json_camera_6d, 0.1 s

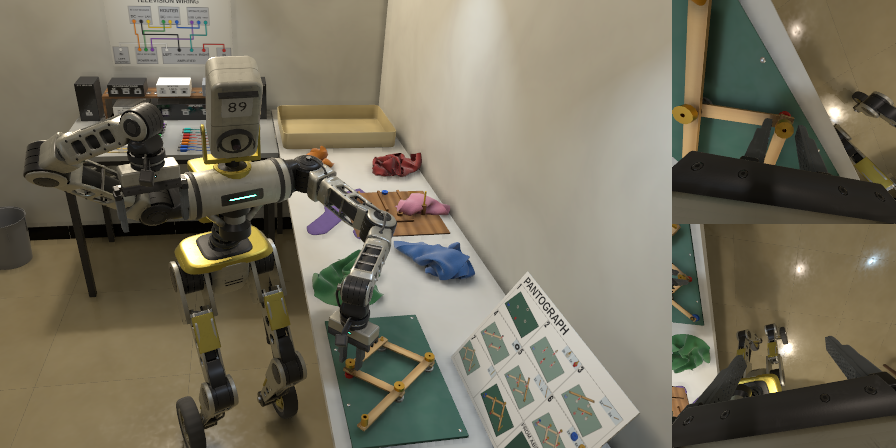R -371 -10 1121, -5 86 51, -87 21 -44, 110. L 36 327 1303, -5 86 50, -82 -32 47, 33. Base. Camera 999, 5 -86 -51
{"right": {"position": [-0.371, -0.010, 1.121], "rotation": [0.487, 0.464, -0.740, -0.872, 0.212, -0.441], "gripper": 0.110}, "left": {"position": [0.036, 0.327, 1.303], "rotation": [-0.567, 0.393, -0.724, -0.822, -0.320, 0.471], "gripper": 0.033}, "base": [0.000, 0.000, 0.000]}

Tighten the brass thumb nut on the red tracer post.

{"right": {"position": [-0.371, -0.010, 1.121], "rotation": [0.487, 0.464, -0.740, -0.872, 0.212, -0.441], "gripper": 0.110}, "left": {"position": [0.035, 0.326, 1.303], "rotation": [-0.567, 0.393, -0.724, -0.823, -0.320, 0.470], "gripper": 0.000}, "base": [0.000, 0.000, 0.000]}
